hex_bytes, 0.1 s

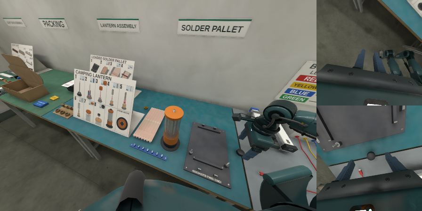R 373 433 237, -1 100 -1, 38 1 92, 90. L -506 283 131, 1 98 17, 100 -1 0, 25. Base. Camera 1279, 0 64 77, 100 0 0

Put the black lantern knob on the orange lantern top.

7EF8078118008008002DF800800800800800800C6A800800800
